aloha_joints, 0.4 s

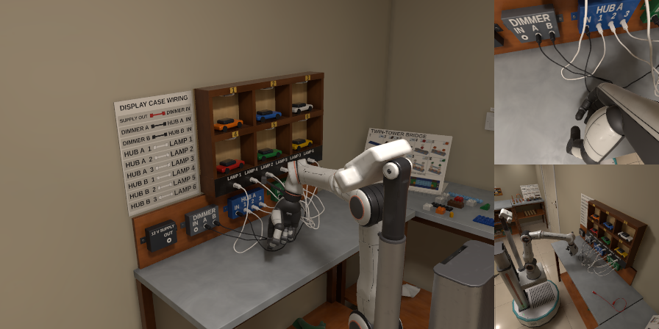R joints 20 0 101 -9 89 -6, 512 -41 73, -30 60 -74, 68 -41 -61, 6, tips 24 47 154, 25 87 157, 9 61 105, -14 57 94, -30 56 84. Torso joints 290. Base. Camera -479 896 835, 73 -62 -31, -66 -75 -4
[0.352, 0.005, 1.761, -0.164, 1.553, -0.106, 0.04, 0.024, 0.047, 0.154, 0.025, 0.087, 0.157, 0.009, 0.061, 0.105, -0.014, 0.057, 0.094, -0.030, 0.056, 0.084, 0.290, 0.000, 0.000, 0.000]

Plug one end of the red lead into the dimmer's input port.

[0.503, -0.032, 1.811, 0.064, 1.532, -0.652, 0.04, 0.024, 0.047, 0.154, 0.025, 0.086, 0.156, 0.008, 0.062, 0.105, -0.014, 0.057, 0.093, -0.030, 0.056, 0.084, 0.290, 0.000, 0.000, 0.000]
